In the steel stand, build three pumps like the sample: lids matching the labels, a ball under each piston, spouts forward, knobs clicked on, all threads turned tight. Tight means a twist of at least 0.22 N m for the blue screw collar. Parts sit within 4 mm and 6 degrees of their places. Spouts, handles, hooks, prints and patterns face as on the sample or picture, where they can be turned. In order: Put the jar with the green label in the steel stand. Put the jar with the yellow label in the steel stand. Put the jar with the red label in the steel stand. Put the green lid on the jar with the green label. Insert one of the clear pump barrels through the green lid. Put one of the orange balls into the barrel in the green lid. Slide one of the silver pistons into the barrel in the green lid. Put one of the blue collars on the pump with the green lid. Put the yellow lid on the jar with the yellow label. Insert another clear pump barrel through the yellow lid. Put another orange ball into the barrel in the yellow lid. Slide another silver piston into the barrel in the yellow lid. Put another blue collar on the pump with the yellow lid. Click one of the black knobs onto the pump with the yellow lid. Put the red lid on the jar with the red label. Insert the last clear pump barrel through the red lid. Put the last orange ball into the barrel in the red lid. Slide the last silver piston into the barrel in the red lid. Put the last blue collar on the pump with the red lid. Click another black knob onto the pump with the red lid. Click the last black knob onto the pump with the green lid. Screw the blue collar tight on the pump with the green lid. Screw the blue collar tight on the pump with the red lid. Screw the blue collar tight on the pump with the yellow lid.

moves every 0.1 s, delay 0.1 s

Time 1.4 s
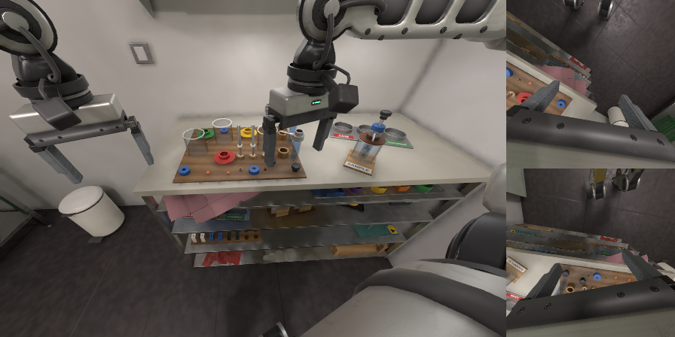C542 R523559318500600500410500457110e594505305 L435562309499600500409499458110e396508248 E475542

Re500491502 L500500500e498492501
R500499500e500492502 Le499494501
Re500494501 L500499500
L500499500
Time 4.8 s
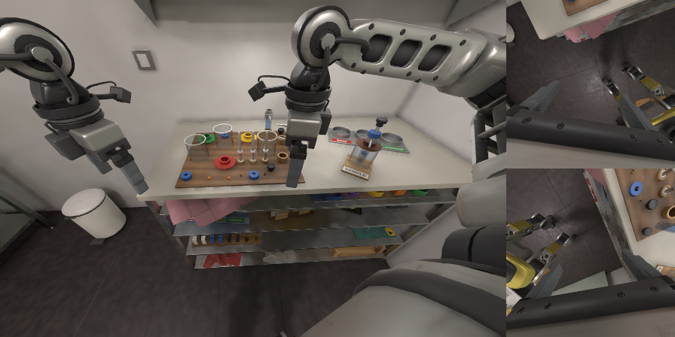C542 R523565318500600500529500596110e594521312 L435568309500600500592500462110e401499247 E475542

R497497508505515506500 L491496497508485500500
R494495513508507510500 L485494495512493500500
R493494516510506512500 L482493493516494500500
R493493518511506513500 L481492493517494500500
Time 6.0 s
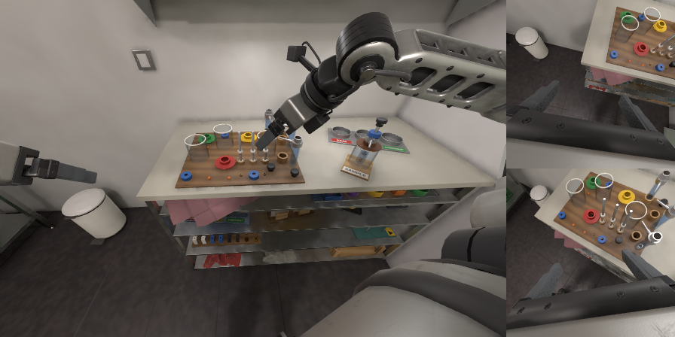C542 R515557338459579546570495571110e606528302 L413558300490579560599506509110e382507208 E475542

R494492517511507513500 L479490492517493500500
R495492516510507512500 L480490492516493500500
R496492515509506511500 L482491492514494501500
R497494512508504509500 L486493494511495501500
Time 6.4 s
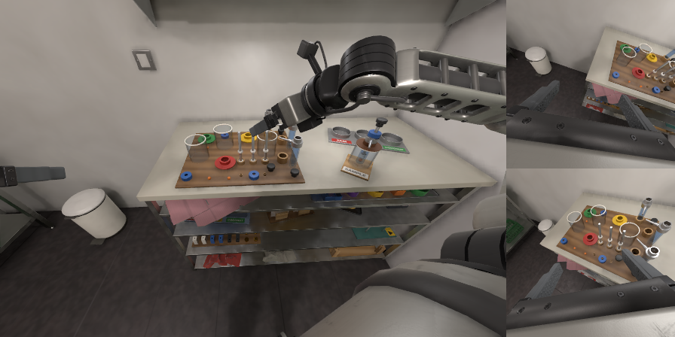C542 R512553345452562561577498563110e609531299 L405554297483562577598502520110e379520193 E475542

R498496508506503506500 L490495496508496500500
R499498504
L499500499501500500500
L500500500
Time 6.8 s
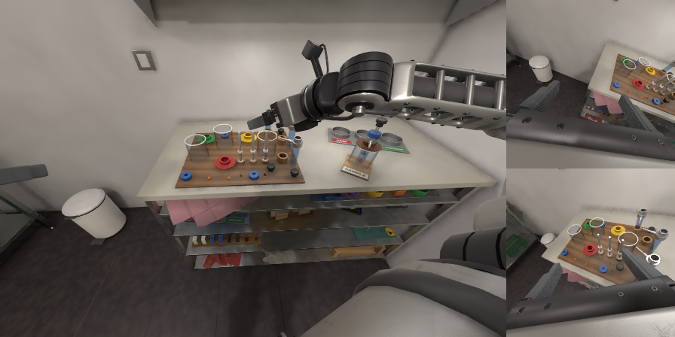C542 R512552348450554567580500560110e610532298 L401552296480554582597500524110e379527187 E475542

hold
E498500
R500500500500500501500 E482496
E454490
R500500500500500500500 E420482
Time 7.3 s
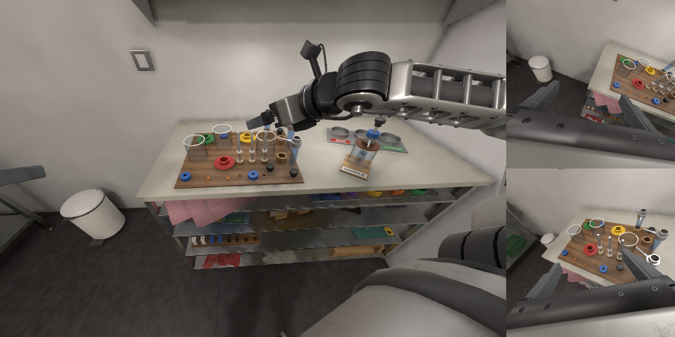C541 R509552348448554566579500562110e609532300 L400552294478554581597500526110e380527184 E474542

E391476
E376472
E378473
E397477
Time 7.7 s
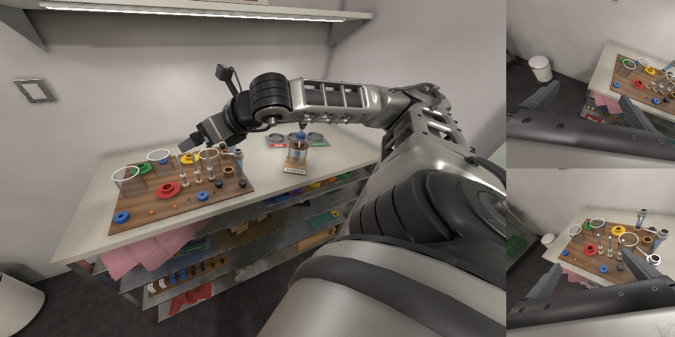C536 R461554341426554540548500588110e571534336 L382554248448554566579500562110e406529140 E450536

E429484
hold
hold
hold
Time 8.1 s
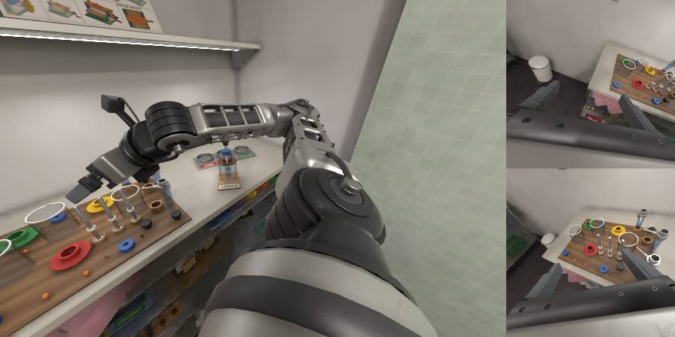C532 R424556320417554513515500599110e529536353 L382556205429554544553500585110e442531112 E430532

hold
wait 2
L500499500
L500491500
L500480500
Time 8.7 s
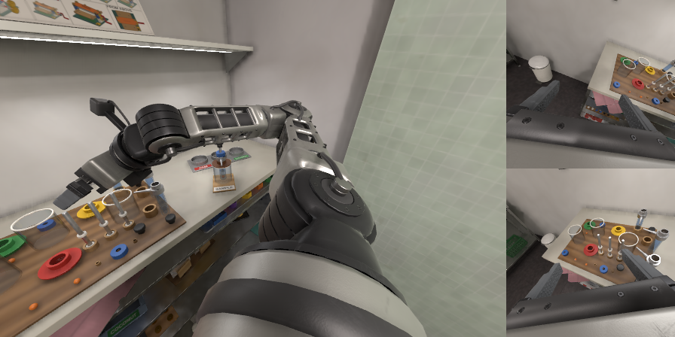C531 R421556318416554510512500599110e525536354 L383556201427554542550500587110e446531110 E428531

L499467500
L499458500
L500455500
L500455500e500478506
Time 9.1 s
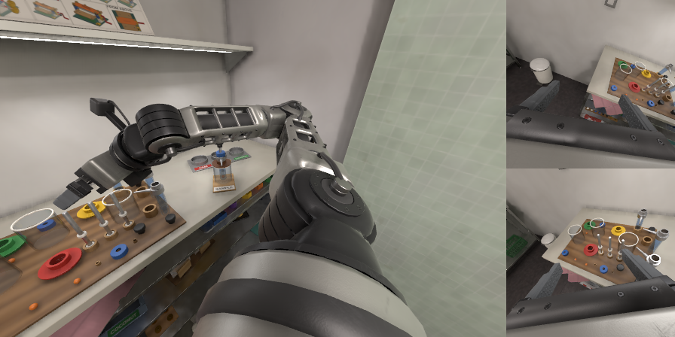C531 R421556318416554510512500599110e525536354 L382543201427554542550500587110e445527111 E428531

L500458501
L500463501
L500475500
L500487499
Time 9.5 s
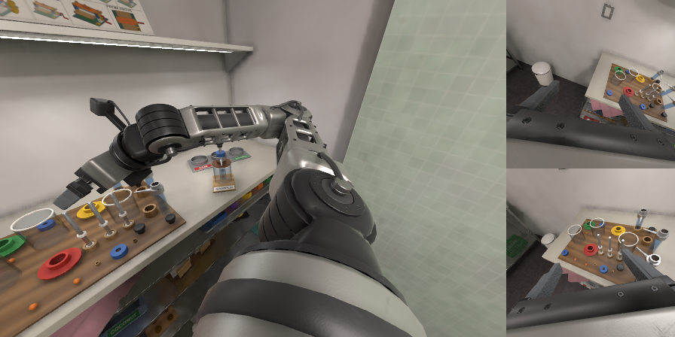C531 R421556318416554510512500599110e525536354 L383525202427554542550500587110e445518114 E428531

L499495500
hold
L500500500
hold
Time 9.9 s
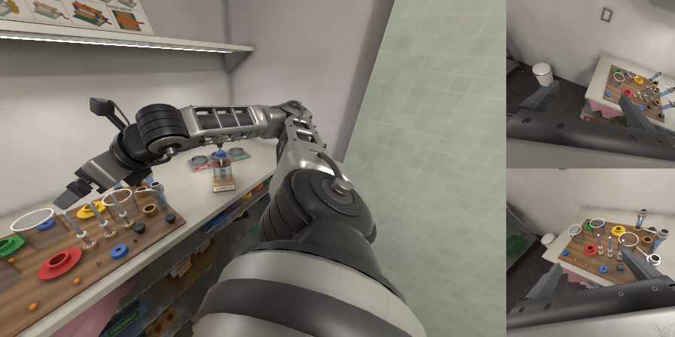C531 R421556318416554510512500599110e525536354 L382521202427554542550500587110e445517114 E428531

B501500501
B506500509
B515500523
B525501539
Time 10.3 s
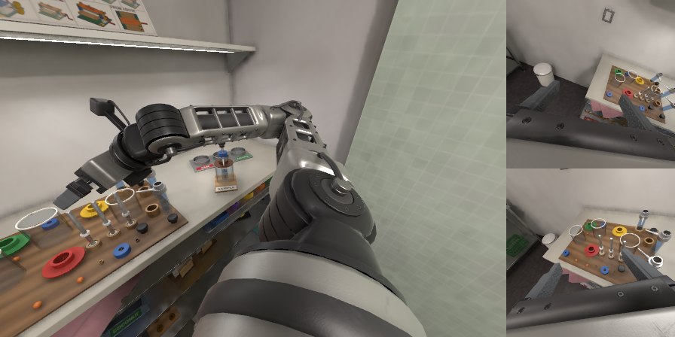C531 R421556318416554510512500599110e526536354 L383521201427554542550500587110e444517115 E428531

R497501499 L497502499 B533502553
B540502563
B543502568
R499500500 L500500500 B543503567
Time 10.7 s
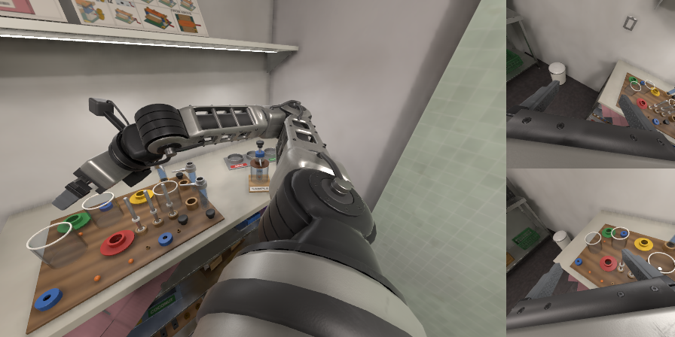C531 R421556317416554510512500599110e530536353 L383521201427554542550500587110e444517115 E428531

B540503563
B535502555
B527501543
L501499501 B517501527
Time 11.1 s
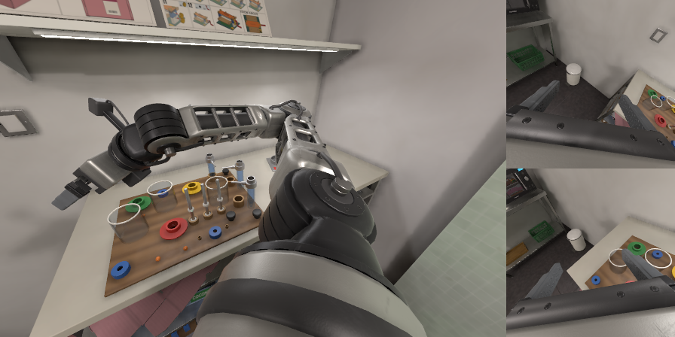C531 R421556317417554510512500599110e529536353 L383521201427554542550500587110e445517115 E428531

B506500511
R503499501 L502499501 B500500502
L502499501 B500500501
B502500504
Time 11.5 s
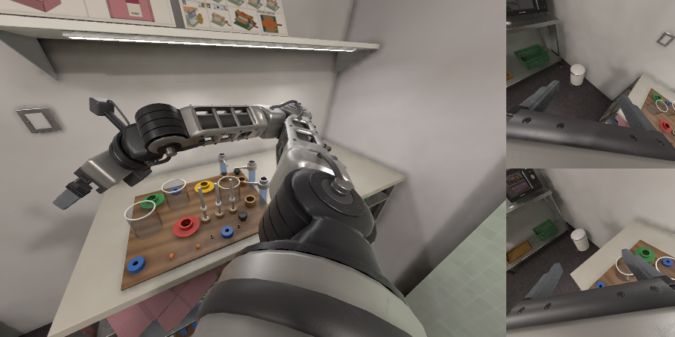C531 R421556318416554510512500599110e524536354 L383521202427554542550500587110e444517114 E428531

B504500506
B505500507
B506500508
B507500510
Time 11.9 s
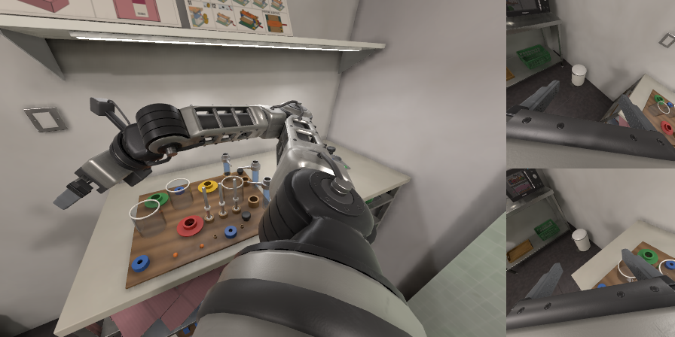C531 R421556318416554510512500599110e526536354 L383521201427554542550500587110e444517115 E428531

B508500512
B508500513
B508500513
B509500514
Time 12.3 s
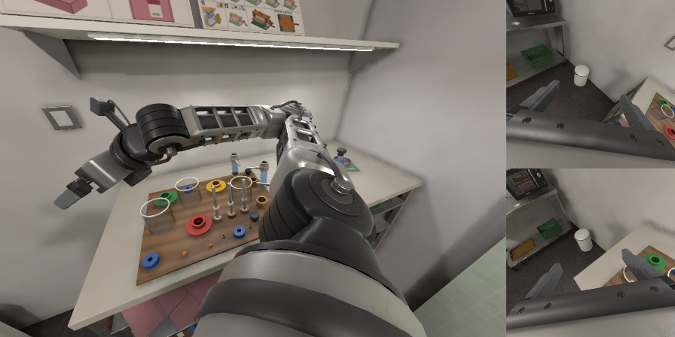C531 R421556318416554510512500599110e526536354 L383521201427554542550500587110e445517115 E428531

B510500515
B510500516
B510500517
B511500517
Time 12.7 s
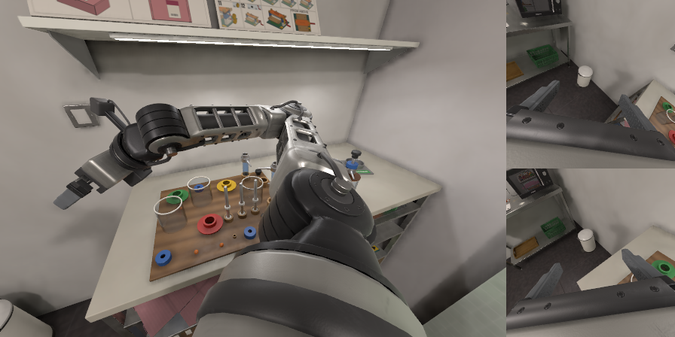C531 R421556318416554510512500599110e527536354 L383521201427554542550500587110e445517115 E428531

B511500517
B511501517
B510501517
B510500516
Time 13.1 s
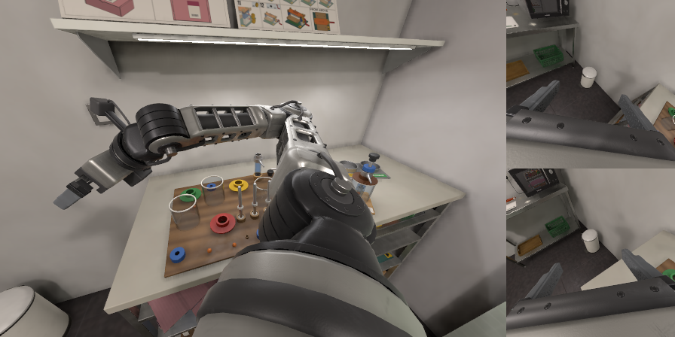C531 R421556318416554510512500599110e526536354 L383521201427554542550500587110e445517115 E428531

B510500515
B510500515
B509500515
R500500499 B508500514
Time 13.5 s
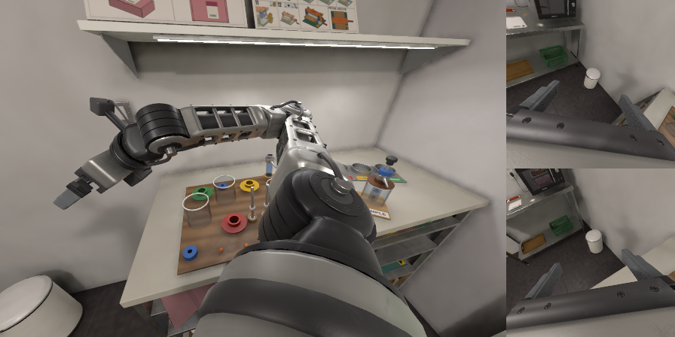C531 R421556318416554510512500599110e526536354 L383521201427554542550500587110e445517115 E428531

B508500512
B507500511
B506500510
B506500509
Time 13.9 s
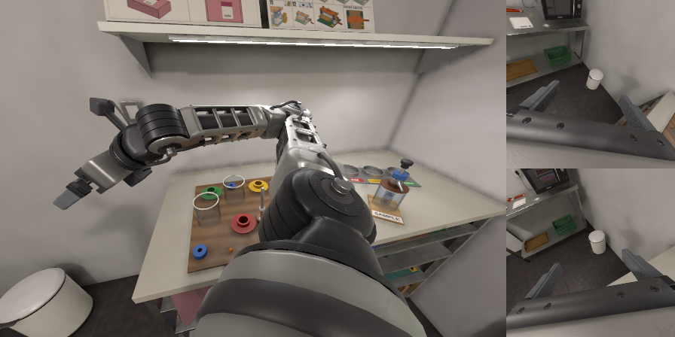C531 R421556318416554510512500599110e526536354 L383521201427554542550500587110e445517115 E428531

B505500507
B503500505
B502500504
hold
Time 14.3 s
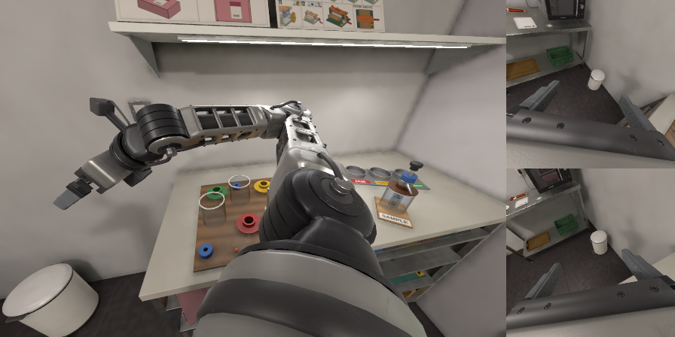C531 R421556318416554510512500599110e525536354 L383521201427554542550500587110e445517114 E428531

hold
B501500501
B502500503
B503500504
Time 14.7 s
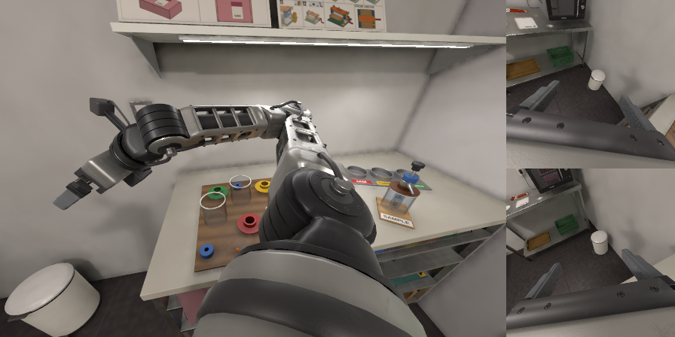C531 R421556317416554510512500599110e525536354 L383521201427554542550500587110e444517114 E428531

B503500505
B504500506
B505500507
B505500508
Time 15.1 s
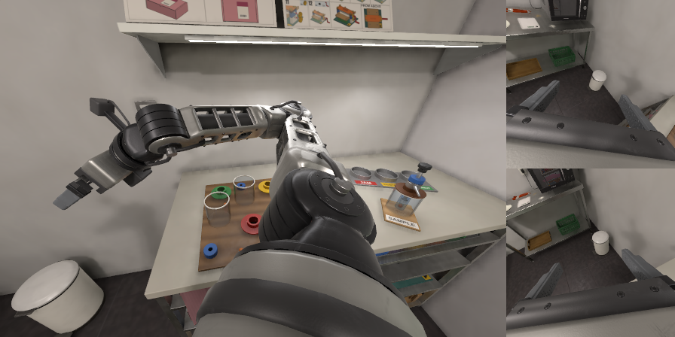C531 R421556318416554510512500599110e525536354 L383521201427554542550500587110e445517114 E428531

B505500508
B505500508
B504500507
B504500506
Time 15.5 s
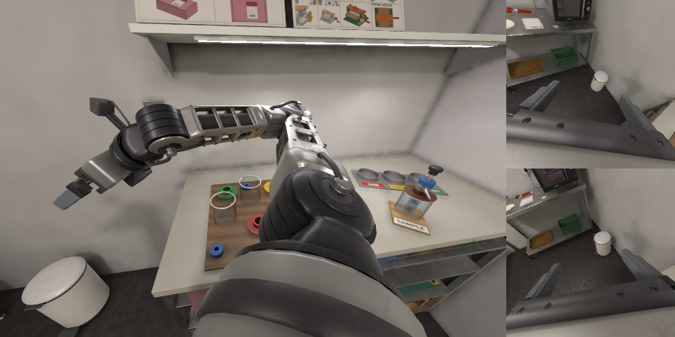C531 R421556318416554510512500599110e526536354 L383521201427554542550500587110e444517115 E428531

B504500506
B503500505
B502500503
hold
